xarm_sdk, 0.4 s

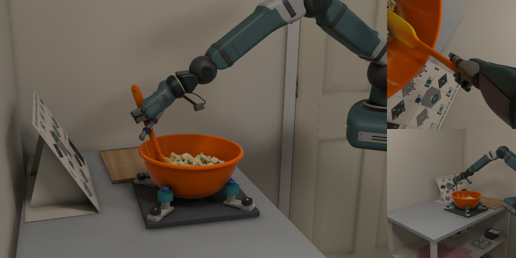R 684 452 242, 87 -6 -49, 0 99 -14, 0, tips 63 97 79, 23 46 56, 5 45 54. Base. Camera 29 1611 606, 36 -89 -28, -93 -38 0
arm.set_servo_cartesian([684.2, 452.3, 241.9, -164.1, 59.6, -165.9])
arm.set_gripper_position(0)
arm.move_thumb(63.1, 97.3, 78.6)
arm.move_index(23.0, 46.3, 56.5)
arm.move_middle(4.9, 45.0, 53.7)
base.move(0.0, 0.0, 0.0)

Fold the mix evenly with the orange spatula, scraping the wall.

arm.set_servo_cartesian([632.9, 376.4, 246.5, -165.1, 70.5, -167.3])
arm.move_thumb(64.4, 96.1, 79.9)
arm.move_index(23.4, 48.2, 55.4)
arm.move_middle(4.9, 46.1, 52.8)
